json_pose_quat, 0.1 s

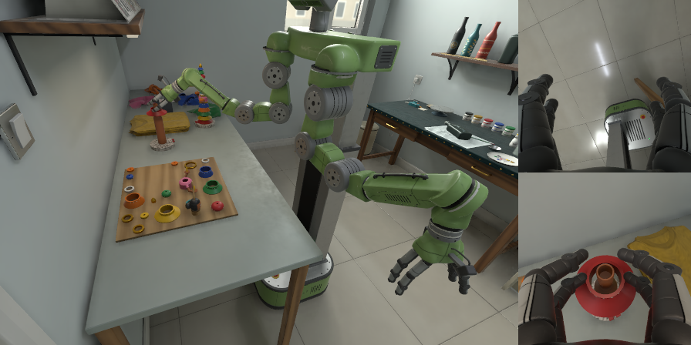R 615 -494 232, 77 -28 -58, -34 -94 0, 36, tips 18 -28 146, 18 24 145, -18 34 146, -18 -33 146. L 29 659 124, -2 19 -98, 93 -36 -9, 126, tips 18 74 147, 18 -74 147, -18 -74 147, -18 74 147. Base. Camera 556 833 664, -31 -77 -56, -94 35 4
{"right": {"position": [0.615, -0.494, 0.232], "rotation": [0.079, 0.875, -0.152, 0.453], "gripper": 0.036, "thumb": [0.018, -0.028, 0.146], "index": [0.018, 0.024, 0.145], "middle": [-0.018, 0.034, 0.146], "ring": [-0.018, -0.033, 0.146]}, "left": {"position": [0.029, 0.659, 0.124], "rotation": [0.084, -0.822, -0.562, -0.043], "gripper": 0.126, "thumb": [0.018, 0.074, 0.147], "index": [0.018, -0.074, 0.147], "middle": [-0.018, -0.074, 0.147], "ring": [-0.018, 0.074, 0.147]}, "base": [0.000, 0.000, 0.000]}

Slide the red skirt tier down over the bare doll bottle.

{"right": {"position": [0.614, -0.494, 0.216], "rotation": [0.079, 0.874, -0.152, 0.454], "gripper": 0.035, "thumb": [0.018, -0.027, 0.146], "index": [0.018, 0.023, 0.145], "middle": [-0.018, 0.023, 0.145], "ring": [-0.018, -0.023, 0.145]}}
